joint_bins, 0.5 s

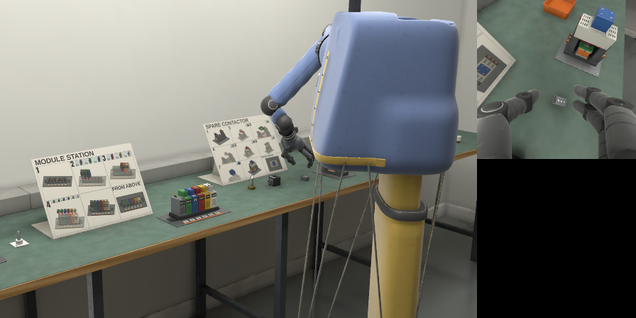R joints 55 99 -102 120 -80 -38 -35, 155 -805 91, -35 -49 -80, -89 45 11, 60, tips 0 -42 177, 15 40 178, -15 41 178. Torso joints 889. Base. Camera 332 2079 853, 4 -97 -25, -100 -4 1

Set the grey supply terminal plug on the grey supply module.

120 114 123 114 128 132 123 101 128 128 128 128 128 128 128 128 128 128 128 128 128
